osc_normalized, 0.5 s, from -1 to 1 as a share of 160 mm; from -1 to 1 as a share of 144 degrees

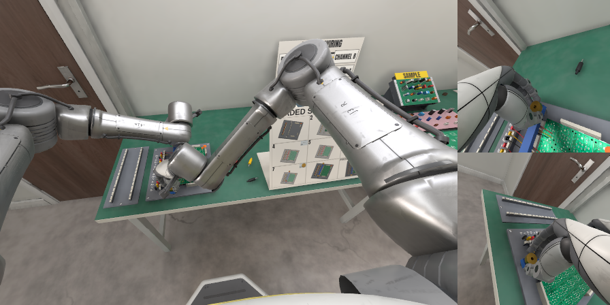R 486 142 44, -1 0 -100, 69 72 0, 19, tips 16 34 134, 26 69 135, 7 68 135, -11 44 66. L 707 143 44, 0 0 -100, -69 -73 0, 18, tips 16 -33 134, 26 -67 135, 7 -68 135, -11 -43 68. Base. Camera 135 -12 598, 65 -10 -75, -15 -99 0

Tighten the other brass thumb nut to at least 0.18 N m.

[0.005, 0.003, -0.002, 0.001, -0.001, -0.440, 0.93, 0.000, -0.024, 0.011, 0.003, 0.008, 0.004, -0.001, 0.013, 0.006, 0.000, 0.008, -0.024, 0.000, 0.000, -0.003, 0.001, 0.000, -0.439, 0.93, -0.002, 0.029, 0.010, 0.002, -0.009, 0.006, 0.000, -0.012, 0.008, 0.000, -0.003, -0.018, 0.000, 0.000, 0.000]
